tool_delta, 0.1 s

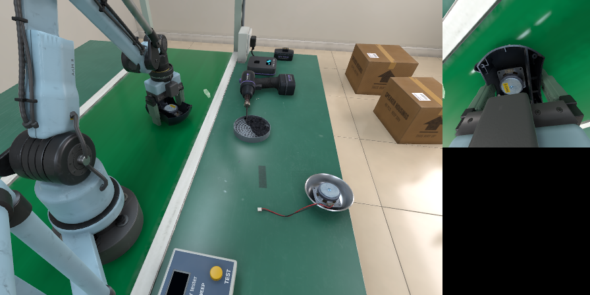R -171 442 635, 0 100 0, -61 0 -79, 94. Camera 458, -1 68 73, 100 1 0

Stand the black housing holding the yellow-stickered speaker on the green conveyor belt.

R500500498
